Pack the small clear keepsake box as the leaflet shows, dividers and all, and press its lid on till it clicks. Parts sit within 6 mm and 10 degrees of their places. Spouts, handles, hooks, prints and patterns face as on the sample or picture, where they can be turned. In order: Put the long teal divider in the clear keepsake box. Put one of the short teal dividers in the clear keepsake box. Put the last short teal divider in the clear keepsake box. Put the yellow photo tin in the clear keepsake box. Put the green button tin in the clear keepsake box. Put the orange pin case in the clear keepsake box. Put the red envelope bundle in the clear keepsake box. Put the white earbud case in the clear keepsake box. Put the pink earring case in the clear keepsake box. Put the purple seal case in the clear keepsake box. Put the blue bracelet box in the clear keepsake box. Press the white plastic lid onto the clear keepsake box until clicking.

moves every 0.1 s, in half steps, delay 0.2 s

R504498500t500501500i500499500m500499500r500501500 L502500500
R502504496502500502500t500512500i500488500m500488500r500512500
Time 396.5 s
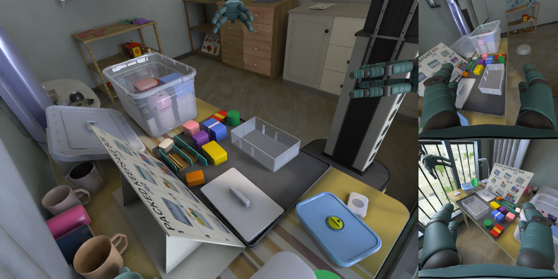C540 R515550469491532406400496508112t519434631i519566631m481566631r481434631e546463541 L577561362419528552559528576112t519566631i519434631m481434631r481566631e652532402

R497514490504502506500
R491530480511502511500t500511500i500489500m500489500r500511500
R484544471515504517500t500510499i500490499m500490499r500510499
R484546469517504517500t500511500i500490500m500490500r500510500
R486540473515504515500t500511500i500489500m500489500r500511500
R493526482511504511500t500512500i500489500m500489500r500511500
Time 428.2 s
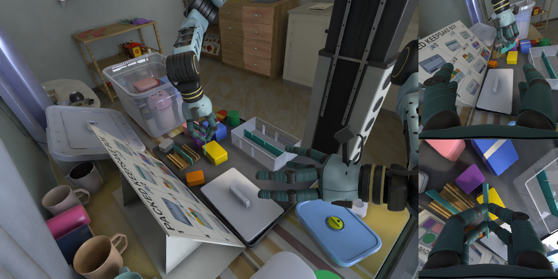C540 R487605382515599505599485499000t519494630i519505630m481506630r481493630e490533454 L527585323419528552559528576112t519566631i519434631m481434631r481566631e607556361

R514500495505504486500
R514500495505502486500
R512506495505502488500
R512514495503502490500
R508524500504502494500
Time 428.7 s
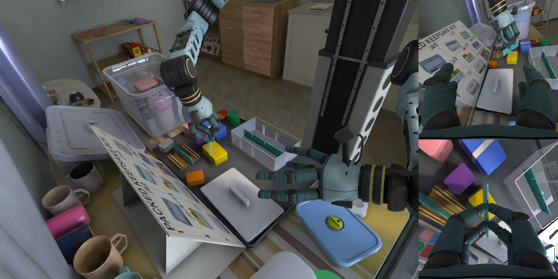C540 R489605382525596509597475496000t519494630i519505630m481506630r481493630e490534450 L527585323419528552559528576112t519566631i519434631m481434631r481566631e607556361

R504528500
R502526502
R500520500
R502512502
hold
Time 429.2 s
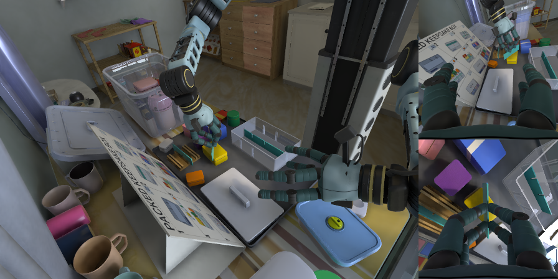C540 R490611381528596510596473495000t519494630i519505630m481506630r481493630e492536447 L527585323419528552559528576112t519566631i519434631m481434631r481566631e607556361

R502502502
hold
R500502502500500500500
R500500500
hold
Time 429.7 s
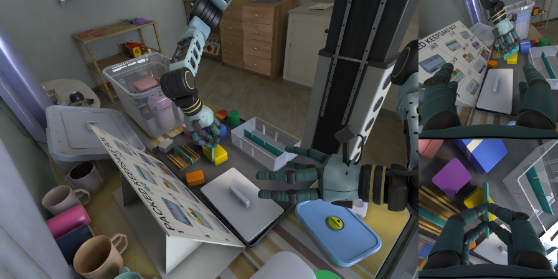C540 R490611381528596510596473495000t519494630i519505630m481506630r481493630e492536447 L527585323419528552559528576112t519566631i519434631m481434631r481566631e607556361

hold
R502500502r500512494
hold
R502500502
R500500500
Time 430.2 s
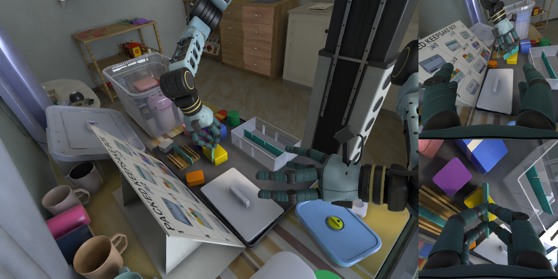C540 R490611381528596510596473495000t519494630i519505630m481506630r481493630e492536447 L527585323419528552559528576112t519566631i519434631m481434631r481566631e607556361

Ri500489494
Rt500506496i500490494
hold
Rt500505497i500490494
Rt500502498i500494496m500491495r500509496
